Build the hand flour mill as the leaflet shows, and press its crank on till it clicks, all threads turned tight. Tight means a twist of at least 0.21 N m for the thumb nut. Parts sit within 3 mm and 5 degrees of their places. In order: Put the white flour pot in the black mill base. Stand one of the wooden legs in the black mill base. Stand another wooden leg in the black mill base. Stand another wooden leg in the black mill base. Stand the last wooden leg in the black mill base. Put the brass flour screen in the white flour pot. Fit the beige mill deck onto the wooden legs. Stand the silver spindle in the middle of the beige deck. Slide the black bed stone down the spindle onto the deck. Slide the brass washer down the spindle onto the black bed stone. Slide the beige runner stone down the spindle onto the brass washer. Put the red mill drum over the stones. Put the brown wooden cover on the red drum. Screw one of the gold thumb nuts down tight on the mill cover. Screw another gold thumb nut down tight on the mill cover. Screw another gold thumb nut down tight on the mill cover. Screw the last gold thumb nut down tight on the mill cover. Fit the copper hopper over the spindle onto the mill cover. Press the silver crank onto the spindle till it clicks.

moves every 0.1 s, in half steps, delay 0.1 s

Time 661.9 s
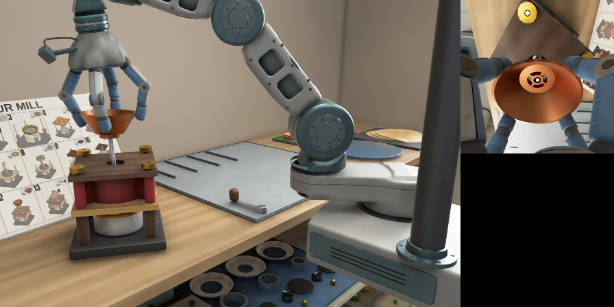C515 R438536453509599511493489599093t500445656i556500657m500557657r444500657e499491455

R500496504i495502500m497492499r510502499
R500498502504498496500i495502500m497492499r510502499
R500496504504500496500i495502500m497492499r510502499
R500498504506500498500i495502500m497492500r510502499
R500498504i495502500m497492500r510502499
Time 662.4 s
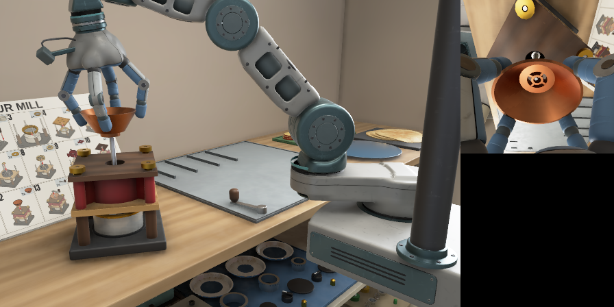C515 R438535454512598515492486599093t500445656i556500657m500557657r444500657e497493454

Ri495502500m497492500r510502499
R500502500i495502499m497491499r510502499
R500508500i495502499m497492499r510502499
R500510500i495502500m497492499r510502499
R500510500i495502500m497492499r509502499
